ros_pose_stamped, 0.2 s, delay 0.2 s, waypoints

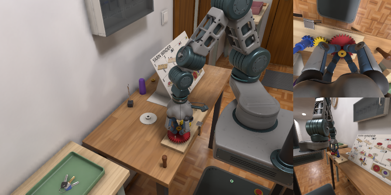R 324 97 826, 0 0 -100, 54 84 0, 19, tips 0 -19 157, 18 0 157, 0 19 157, -20 0 157. Base. Camera 56 713 1500, 45 -66 -60, -85 -52 -7
pose: {position: {x: 0.3240, y: 0.0972, z: 0.8262}, orientation: {x: 0.279, y: 0.960, z: -0.001, w: 0.001}}
gripper: {position: 0.0190}
thumb: {thumb_x: 0.0000, thumb_y: -0.0186, thumb_z: 0.1570}
index: {index_x: 0.0185, index_y: 0.0000, index_z: 0.1570}
middle: {middle_x: 0.0000, middle_y: 0.0194, middle_z: 0.1569}
ring: {ring_x: -0.0196, ring_y: 0.0000, ring_z: 0.1571}
base: {forward: 0.0000, left: 0.0000, turn_left: 0.000}

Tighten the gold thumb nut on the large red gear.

pose: {position: {x: 0.3244, y: 0.0967, z: 0.8271}, orientation: {x: 0.679, y: 0.735, z: -0.002, w: 0.001}}
gripper: {position: 0.0041}
thumb: {thumb_x: 0.0000, thumb_y: -0.0087, thumb_z: 0.1523}
index: {index_x: 0.0042, index_y: 0.0000, index_z: 0.1499}
middle: {middle_x: 0.0000, middle_y: 0.0051, middle_z: 0.1496}
ring: {ring_x: -0.0037, ring_y: 0.0000, ring_z: 0.1497}
base: {forward: 0.0001, left: 0.0000, turn_left: 0.000}
